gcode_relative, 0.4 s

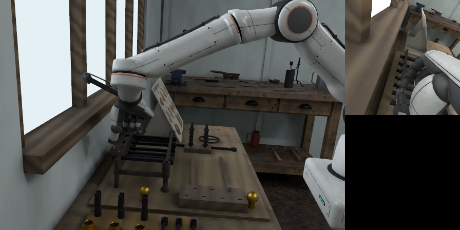R 782 12 144, 28 -7 -96, -6 -100 6, 0, tips 25 51 154, 28 81 156, 9 64 90, -14 60 80, -31 59 72. Base. Camera 476 891 481, 15 -96 -26, -98 -17 5

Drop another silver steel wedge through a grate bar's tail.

G91 G1 X-5.2 Y3.2 Z-12.6 A-1.2 B10.3 C0.7 S0.0
